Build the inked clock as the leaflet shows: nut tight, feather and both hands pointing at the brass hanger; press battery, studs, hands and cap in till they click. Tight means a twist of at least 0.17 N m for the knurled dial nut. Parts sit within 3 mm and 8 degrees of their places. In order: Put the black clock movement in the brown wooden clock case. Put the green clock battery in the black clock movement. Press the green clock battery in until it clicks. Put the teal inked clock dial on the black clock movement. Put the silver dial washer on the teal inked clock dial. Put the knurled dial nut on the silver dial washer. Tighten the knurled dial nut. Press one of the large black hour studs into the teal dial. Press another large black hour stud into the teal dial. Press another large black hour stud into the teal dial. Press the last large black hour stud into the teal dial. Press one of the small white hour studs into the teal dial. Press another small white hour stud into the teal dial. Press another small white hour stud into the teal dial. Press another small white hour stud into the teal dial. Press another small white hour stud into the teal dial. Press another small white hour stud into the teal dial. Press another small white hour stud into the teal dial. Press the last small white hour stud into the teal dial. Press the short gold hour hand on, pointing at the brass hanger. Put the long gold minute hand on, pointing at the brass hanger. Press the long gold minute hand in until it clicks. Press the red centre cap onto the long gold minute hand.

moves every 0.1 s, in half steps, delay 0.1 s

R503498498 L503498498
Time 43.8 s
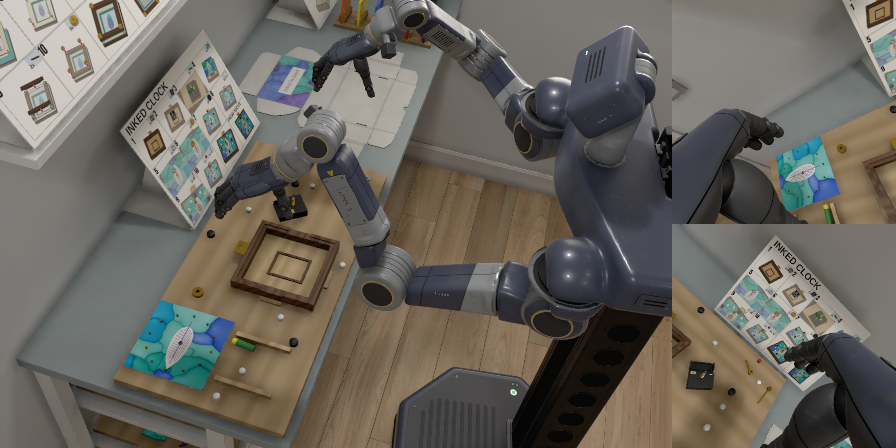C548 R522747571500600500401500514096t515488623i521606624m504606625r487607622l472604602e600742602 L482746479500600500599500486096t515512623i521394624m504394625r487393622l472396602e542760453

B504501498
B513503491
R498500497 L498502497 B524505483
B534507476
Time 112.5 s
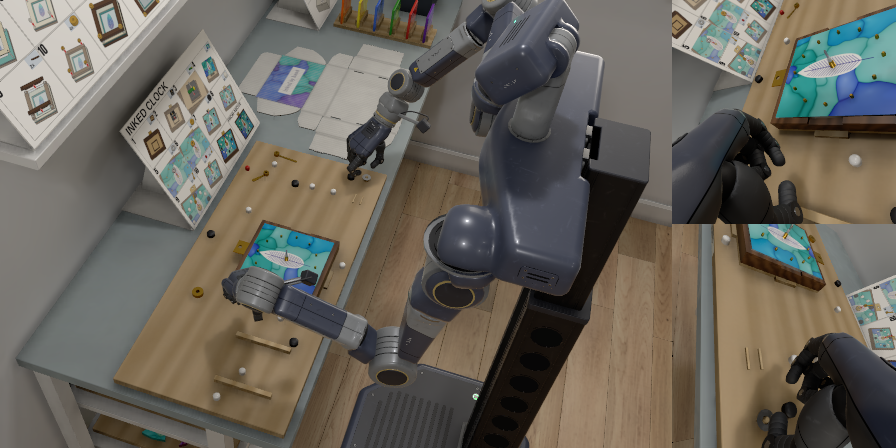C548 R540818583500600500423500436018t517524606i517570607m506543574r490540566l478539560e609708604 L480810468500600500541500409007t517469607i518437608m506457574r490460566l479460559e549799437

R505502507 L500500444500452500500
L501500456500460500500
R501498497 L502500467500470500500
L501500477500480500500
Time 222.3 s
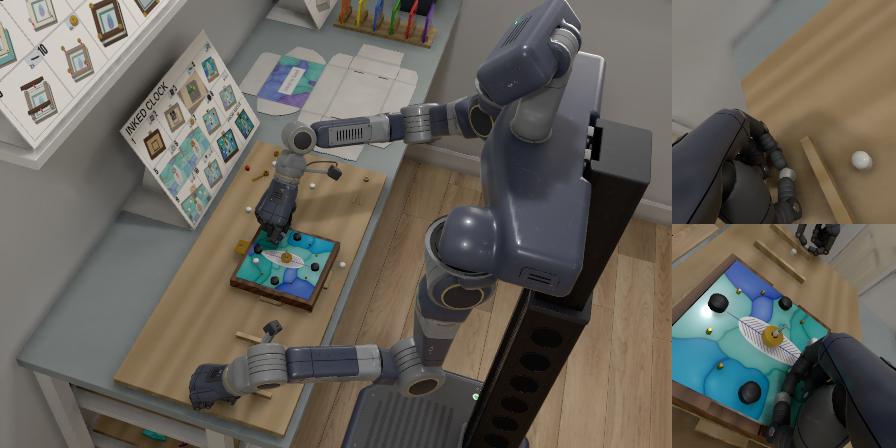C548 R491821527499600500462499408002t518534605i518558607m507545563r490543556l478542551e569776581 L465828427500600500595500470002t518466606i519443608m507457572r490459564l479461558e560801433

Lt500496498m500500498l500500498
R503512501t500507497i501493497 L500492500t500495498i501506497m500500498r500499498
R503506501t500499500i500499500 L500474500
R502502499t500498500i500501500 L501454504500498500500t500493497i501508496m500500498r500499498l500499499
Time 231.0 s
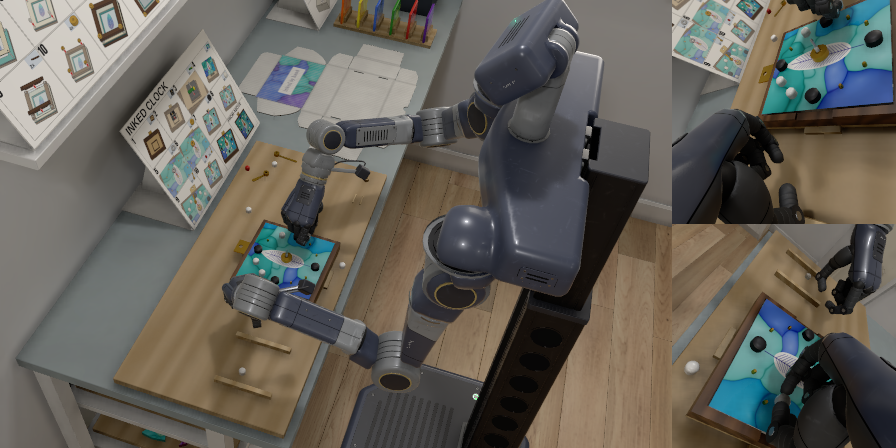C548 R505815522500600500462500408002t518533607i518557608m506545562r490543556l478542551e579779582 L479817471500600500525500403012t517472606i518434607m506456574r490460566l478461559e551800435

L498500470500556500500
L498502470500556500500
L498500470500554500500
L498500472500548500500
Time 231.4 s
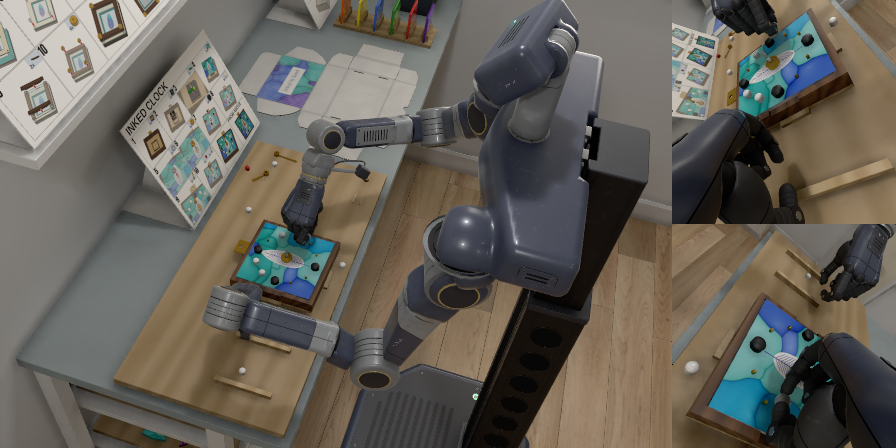C548 R505814522500600500462500407002t518533607i518557608m506545562r490543556l478542551e579779582 L478817464500600500482500402012t517472606i518434607m506456574r490460566l478461559e540797433

L498498477500544500500e459480458
L500500476500546500500e457474423
L498502470500548500500e454466415
L498502470500552500500e451456422
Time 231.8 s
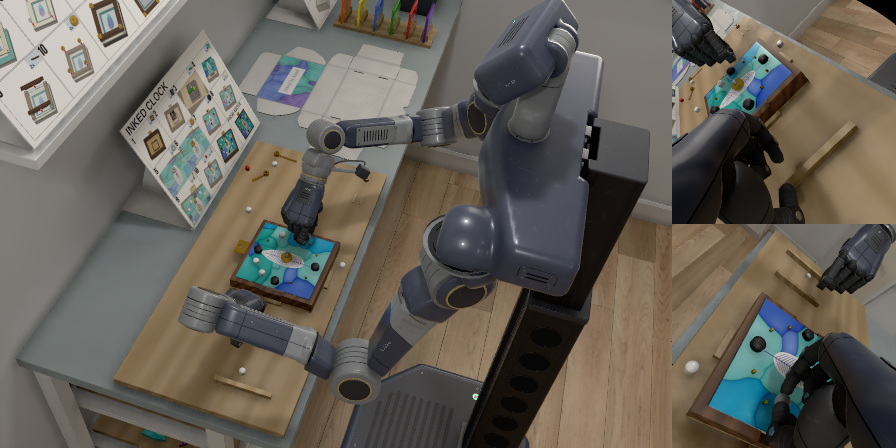C548 R506815522500600500462500407002t518533607i518557608m506545562r490543556l478542551e579779582 L478817458500600501448500415012t517472606i518434607m506456574r490460566l478461559e531792424

L498500470500554500500e449448430
L500500468500556500500e450442442
L500502468499556498500e453438453
L500502468499556498500e454436461
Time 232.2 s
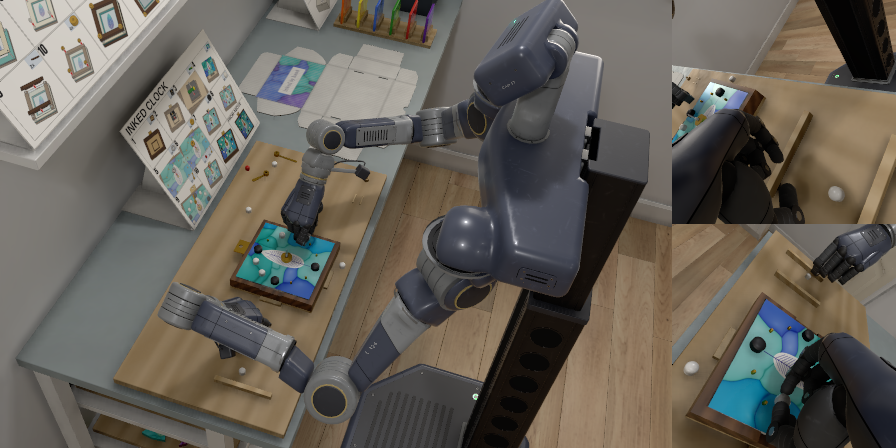C548 R505814522500600500462500407002t518533607i518557608m506545562r490543556l478542551e579779582 L477818451500600500417500444012t517472606i518434607m506456574r490460566l478461559e521782409

L498500470500556500500e458438471
L498500472500550500500e463446482
L500500476500544500500e470454489
L500502483500534500500e479466495
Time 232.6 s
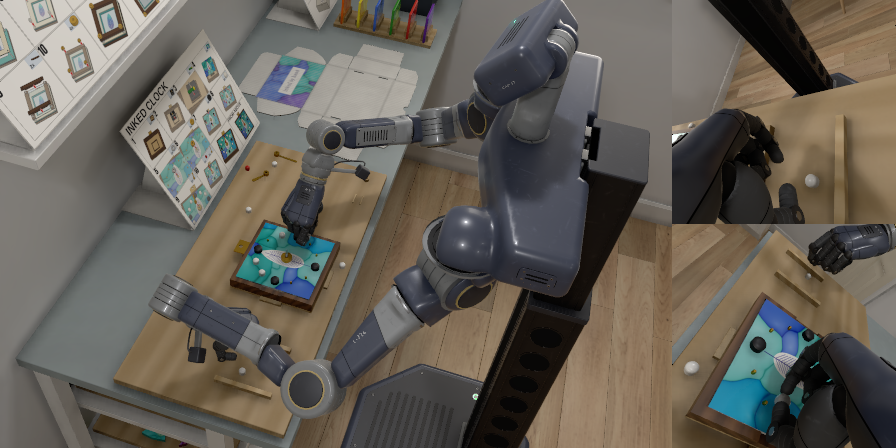C548 R505815522500600500462500407002t518533607i518557608m506545562r490543556l478542551e579779582 L476818445500600500402500481012t517472606i518434607m506456574r490460566l478461559e512769401

L501504487500522500500e484478499
L501504494500512500500e491488501
L502500499
hold
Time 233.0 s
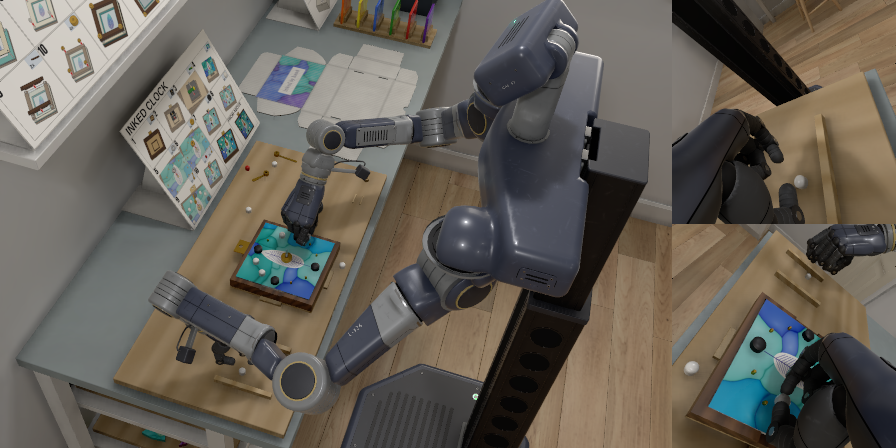C548 R505814522500600500462500407002t518533607i518557608m506545562r490543556l478542551e579779582 L476819442500600500400500496012t517472606i518434607m506456574r490460566l478461559e509763400

hold
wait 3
R503500501t500508496 L504500502
hold
hold
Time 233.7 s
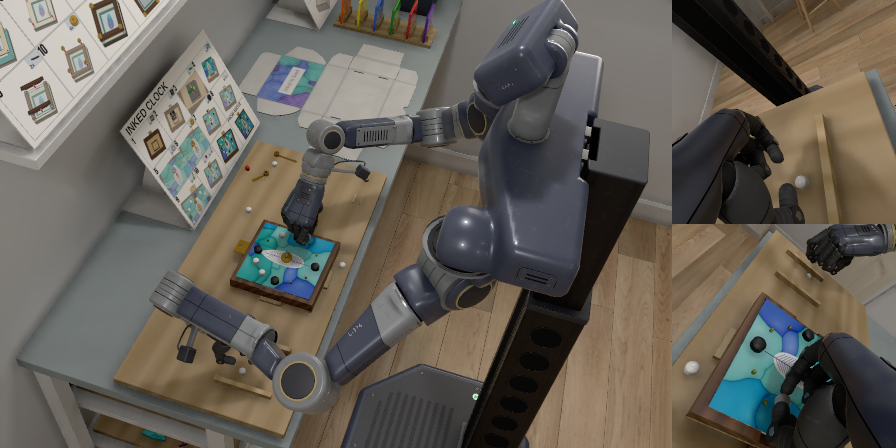C548 R506815522500600500462500407002t518533607i518557608m506545562r490543556l478542551e579779582 L476819443500600500400500495012t517472606i518434607m506456574r490460566l478461559e509763400

R509508499 L503510501e494494502
R512516496 L501524502e491488501
R510518498 L501528502e491486501
R504514499 L503528501e492488503
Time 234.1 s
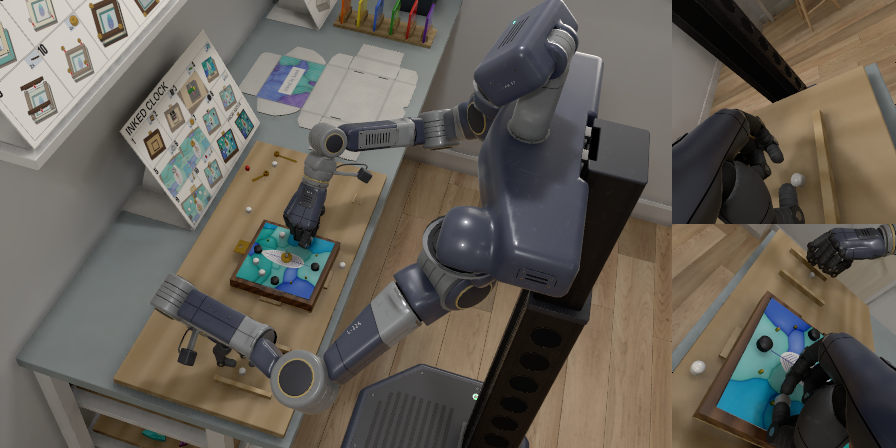C548 R507817522500600500462500408002t518533607i518557608m506545562r490543556l478542551e581781582 L476823443500600500400500496012t517472606i518434607m506456574r490460566l478461559e508762400

R503514501 L503524501e495494506
R502512499 L502518499
L502510499
R501502502
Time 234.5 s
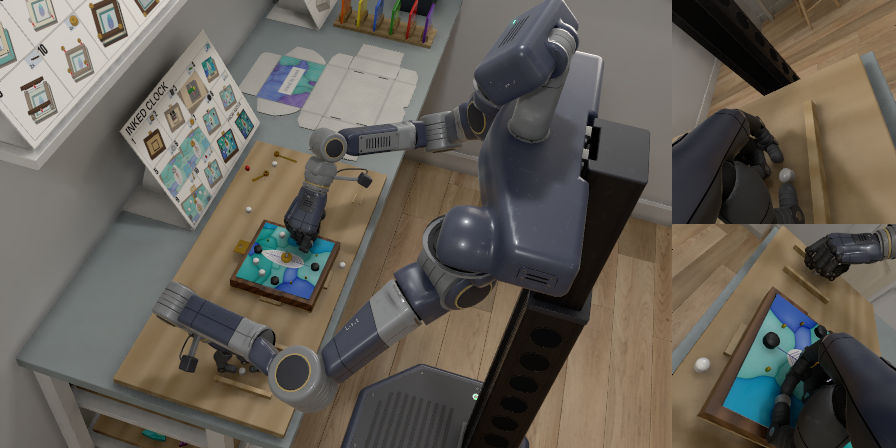C548 R507820521500600500462500408002t518533607i518557608m506545562r490543556l478542551e582782581 L476828443500600500400500495012t517472606i518434607m506456574r490460566l478461559e507761401

hold
hold
R503506501t501512493i503488492 Lt500495500i500505500
R501508502t501513493i503487492
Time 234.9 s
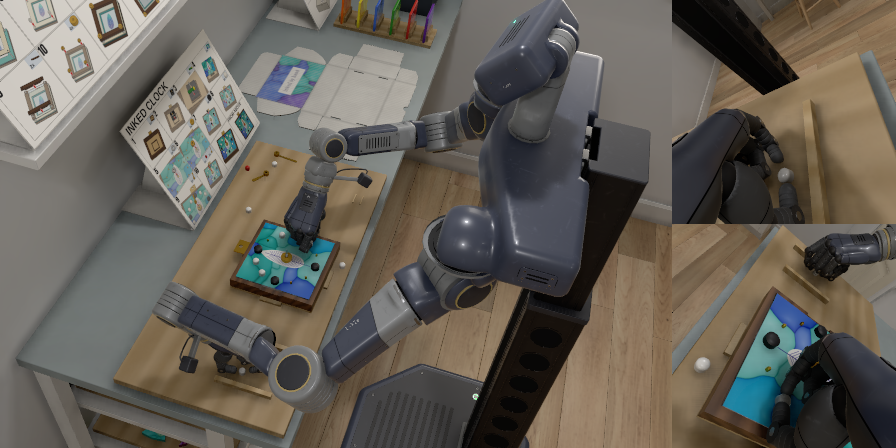C548 R507820521500600500462500407002t518534607i518557608m506545562r490543556l478542551e582782581 L476828443500600500400500495012t517472606i518434607m506456574r490460566l478461559e507761401

R501512502 Li500505500
R503516501 Li500505500
R503518501 Lt500499500i500505500
R501520502 Lt500498500
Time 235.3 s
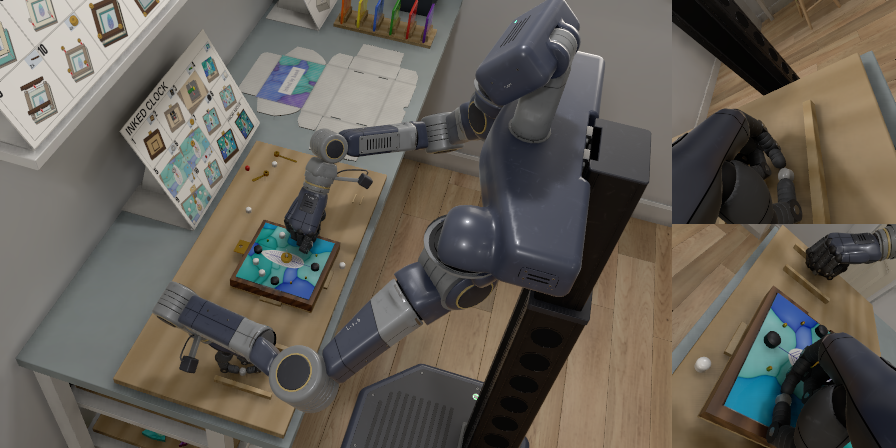C548 R507820521499600500462499408002t518534606i518557608m506545562r490543556l478542551e582782580 L476828443500600500400500495003t517467606i518441608m506456574r490460566l478461559e507761401

Lt501500500i500501500
Lt501498498i501503498m500500499r500500499
Lm500500498r500499498l501500499
Lt500497499i501504498m500500497l501499498
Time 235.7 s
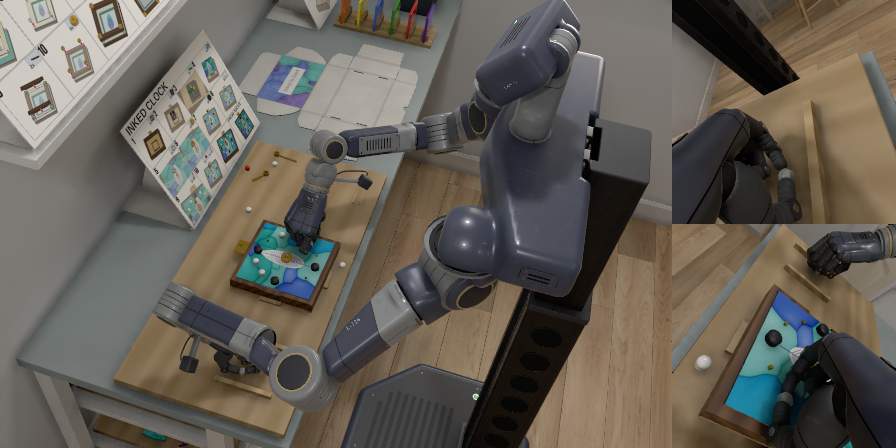C548 R507821521499600500462499408002t518534606i518558607m506545562r490543556l478542551e583782580 L476828443500600500400500495002t518466606i519442608m506456574r490460565l478461559e507761401

Lt500496499i501505498m500500497r500499498
Lt500496498i501506497m500500497r500500497l500500498
R503510501t500507497i501493497 L501492502t500495498i501507497l500500498
R503504501t500501500i500499500 L501476502t500494497m500500498r500500498l500500498e492478491
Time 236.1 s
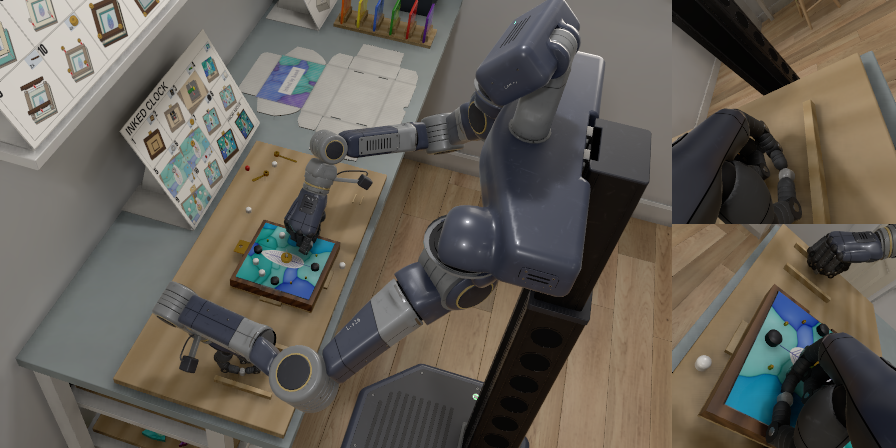C548 R507821521499600500462499408003t518534606i518558608m506545562r490543556l478542551e583782580 L476828443500600500400500495002t518466606i519442608m507456570r490459562l479460557e507761401

R503502501t500498500i500501500 L502456503500498500500e486458483
Rt500497500i500503500 L506442508500494500500t501492496i501509495m500500498r500499498l500499499e485448481
R503500501t500495500i500504500 L515444529500484500500e485450486
R503496501t500494502i499508500m500499503r500499502l500499501 L526458555500472500500t501491496i502510495m500499498r500499498l500499498e494472492
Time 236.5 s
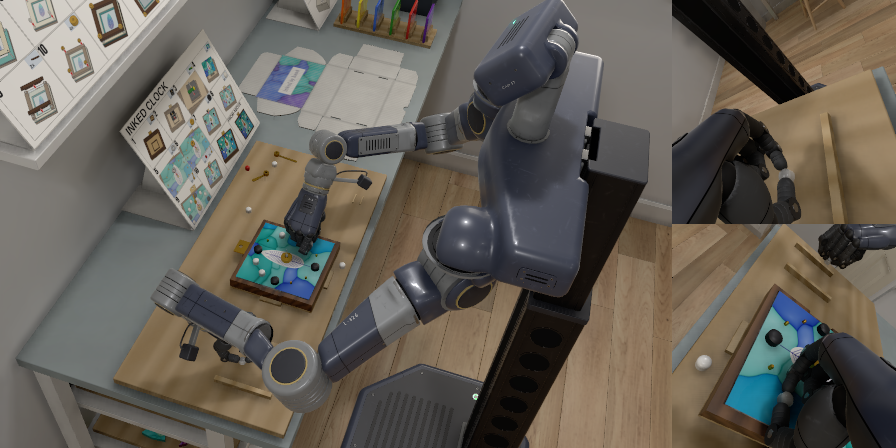C548 R507821522500600500462500407006t518531606i518559607m506545562r490543556l478542551e582782580 L477818445500600500400500492002t517466606i518442608m507456568r490459560l478460555e505754398

R501484502t499497501i498508501m500499506r500497503l501497503 L532474575500460500500t501490495e501504502
R499472503500502500500i499504500r500499505l500499504 L538488586502454499500t501489494i502511494m500500498r500499498e506522505
R487468514500512500500m500500506r500499503l500499503 L542498592502450499500i502511493m500500498l501500499
R464470532500528500500i500499500m500500506r500500502l500501504 L542500595500450500500m500500498r500499498l500500499
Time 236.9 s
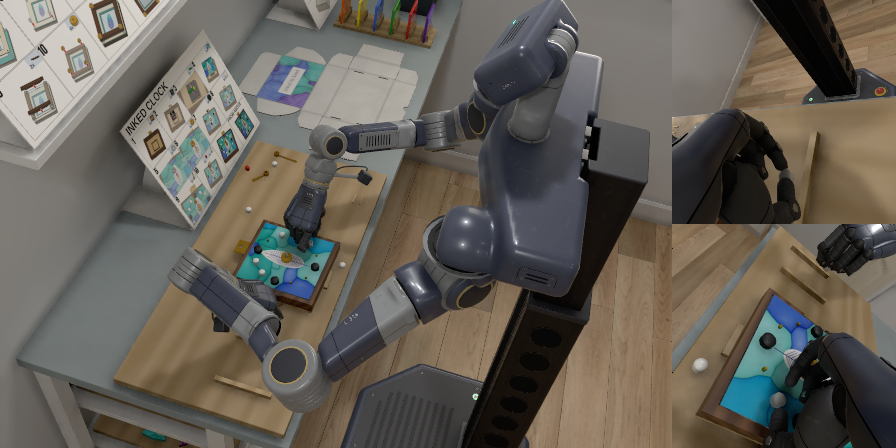C548 R507817522500600500460500408013t517527607i517567608m506544568r490541560l478540554e582781581 L484813462500600500408500462002t517466607i518443608m507456566r490458558l478459553e505752397

R444480549500542500500r500500502l501499504 L540500594501450502500m500499498l500499498
R433492558500550500500r500500502l501499504e486490505 L540500594503450501500i499510494
R428498562500554500500m500500501r500500502e483490504 L539500588503452501500t503490495
R428498564501554502500r500500502e480492502 L533500577501458502500
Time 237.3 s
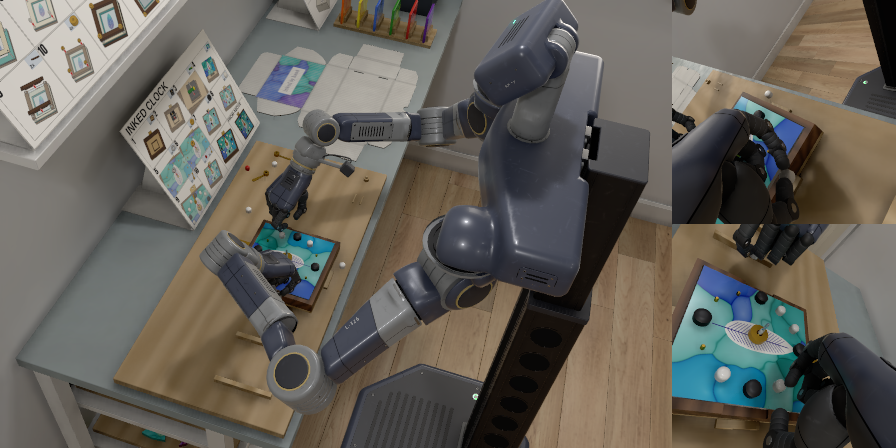C548 R493814534501600500433500426013t517527607i517566608m506544573r490541563l479539559e579779582 L493813482500600500428500430002t516466606i520443609m507455563r490457556l478458551e507759399

R428500564501554502500r500500502e474492498 L527502559501468502500t503491495r499500499
R427500563501556502500r500500502e471490496 L518504541503478501500t503491495i502509494
R432504557501552502500e468490496 L510504522503488501500i502509495
R442512550501544502500 Lt502492495i502508495
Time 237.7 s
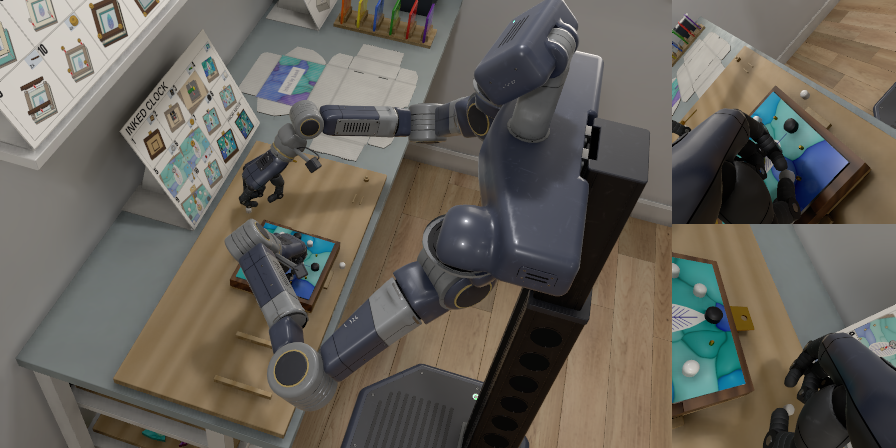C548 R477814548501600500408501460012t517528607i517566608m506544574r490541565l479539560e574777582 L497814494500600500445500416002t517466607i518443609m507455563r490457556l478458551e507762402

R461518535501532502500 L503500501500498500500
R481524515
R498522504501504502500
hold
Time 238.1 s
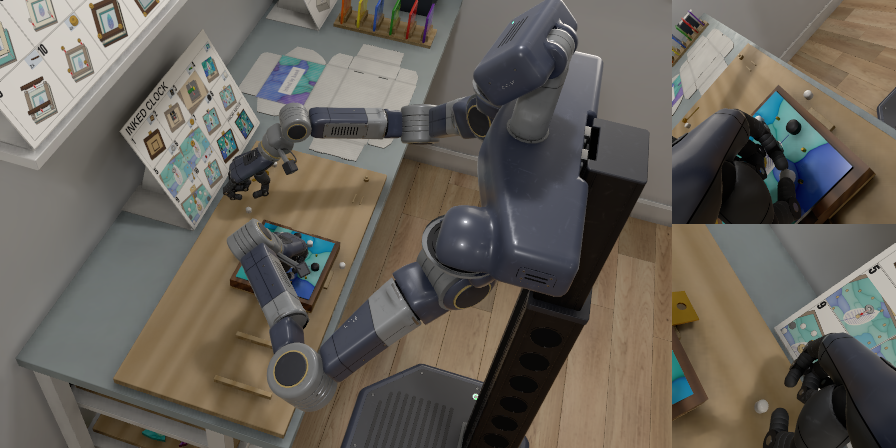C548 R469819554500600500402500478012t517528607i517566608m506544574r490541566l479539560e569777581 L498814495500600500447500415002t518466607i519443609m507455563r489457556l478458551e507762402

Lt502491495i501509494
R502500499
hold
hold
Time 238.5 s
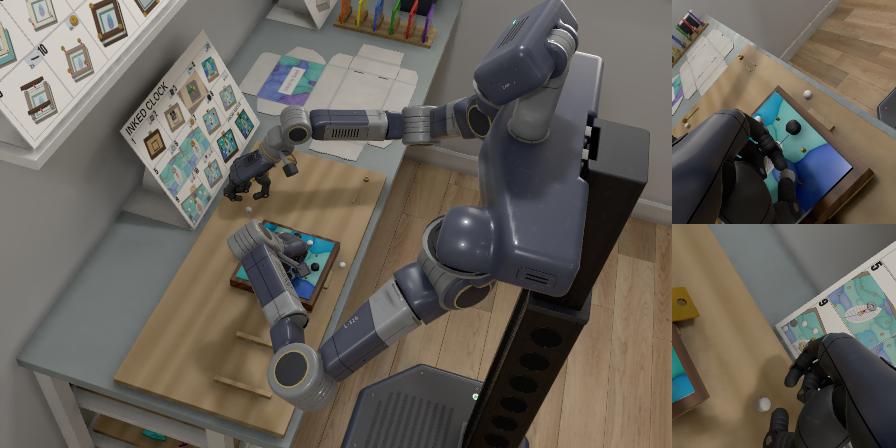C548 R470819554500600500402500478012t517528607i517566608m506544574r490541566l479539560e570777580 L498814495500600500446500416003t518466607i518443608m507455563r489457556l478458551e507762402

L502500499t501490495i502510494
L501500497
hold
R502498499
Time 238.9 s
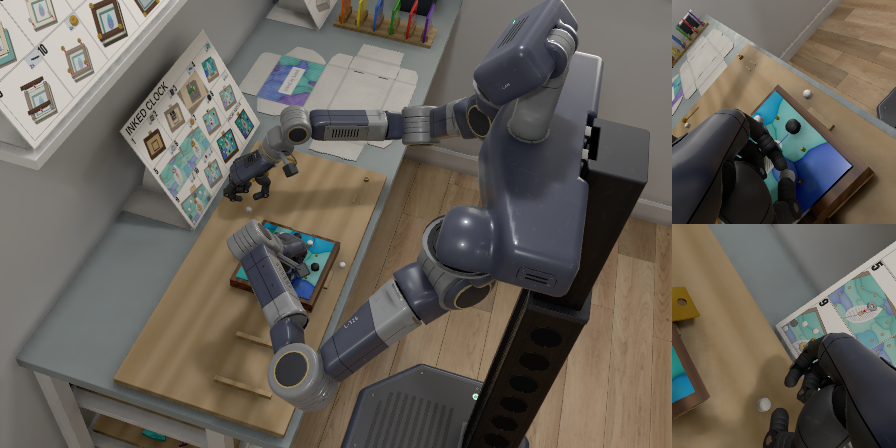C548 R470819554500600500402500478012t517528607i517566608m506544574r490541566l479539560e570777580 L497814495500600500446500416003t518466607i518443608m507455563r489457556l478458551e507762402

hold
hold
R502512499 L502510499
R502524499 L503518498
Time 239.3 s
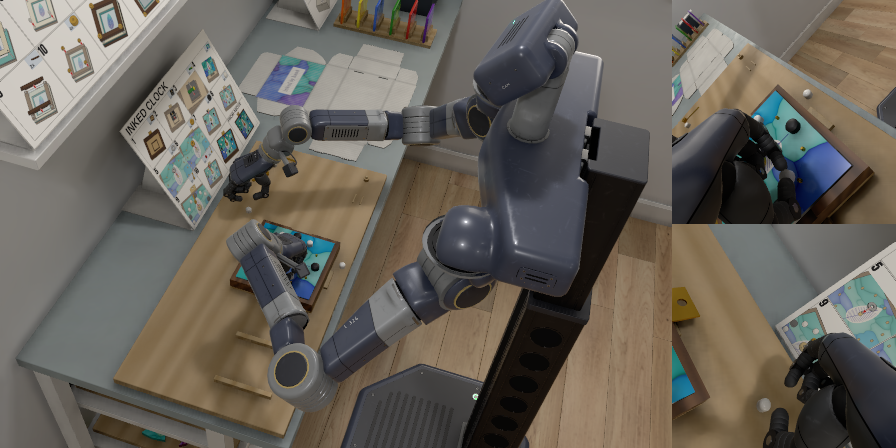C548 R469820554500600500402500478012t517528607i517566608m506544574r490541566l479539560e570777580 L497814495500600500446500416003t517466607i518443608m507455563r489457556l478458551e507762402

R503530498 L503518498
R502528499 L502514499
R502524499 L500512500
R502520499 L501512502
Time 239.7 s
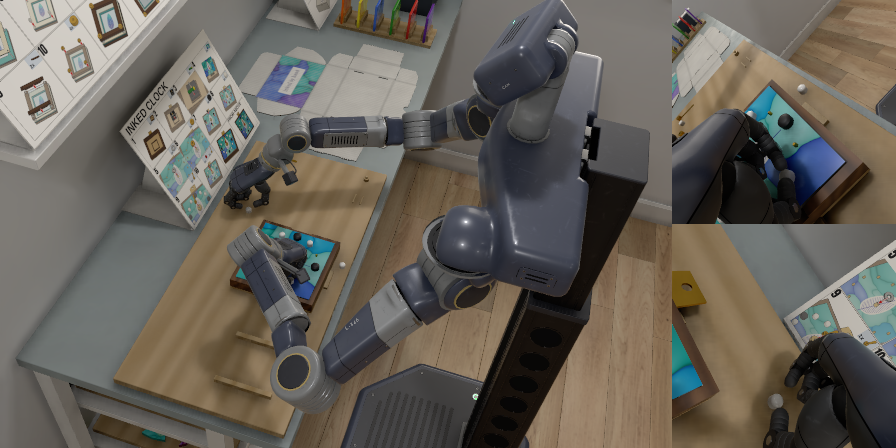C548 R469826554500600500402500478012t517528607i517566608m506544574r490541566l479539560e570779578 L498818494500600500446500416003t517466607i518443608m507455563r489457556l478458551e508764402

R502510499
L502502499
Lt502489494i502511494
hold
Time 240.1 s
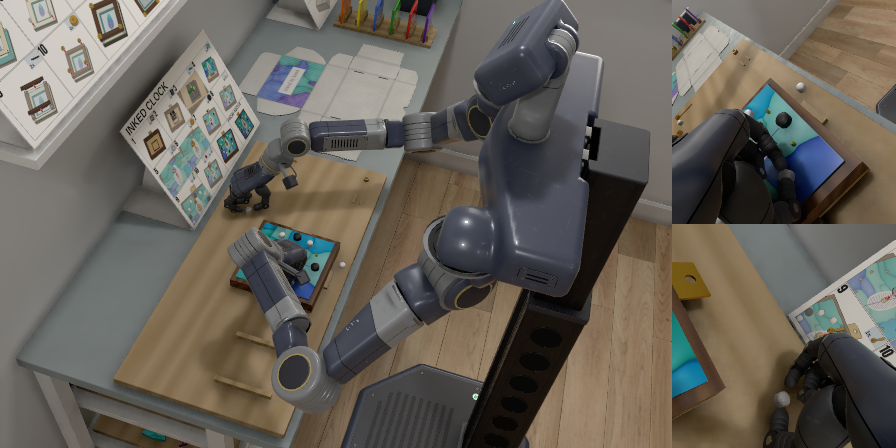C548 R469828554500600500402500478012t517528607i517566608m506544574r490541566l479539560e571780577 L498819494500600500447500415003t517466606i518443608m507455563r489457556l478458551e508765403

Rt500504500i500496500 Lt502487493i502512493
Rt500505500i500495500 L502506499t502486493i503513492
Ri500495500 L502510499
Ri500495500 L502512499
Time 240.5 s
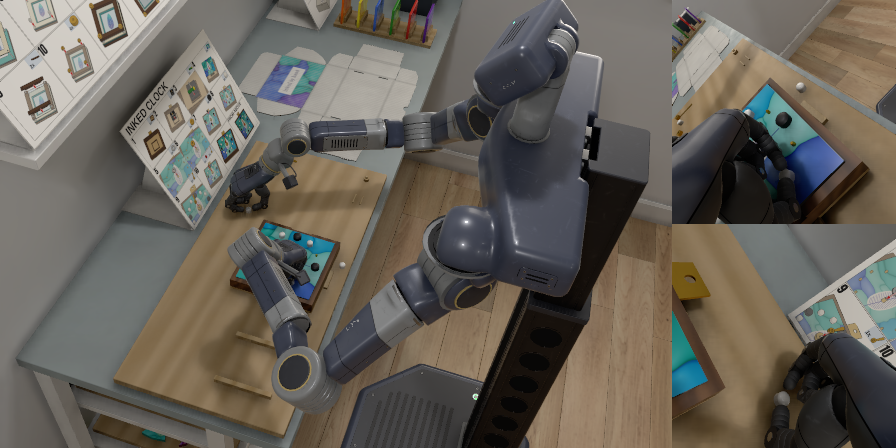C548 R470828554500600500402500478007t517531607i518563608m506544574r490541566l479539560e571780577 L498819495500600500447500415003t517466606i518443608m507455563r489457556l478458551e509765403

Rt500501500i501495500 L502516499
Rt500502500 L502520499
Rt500503500 L500520500
Rt500501498i500497498
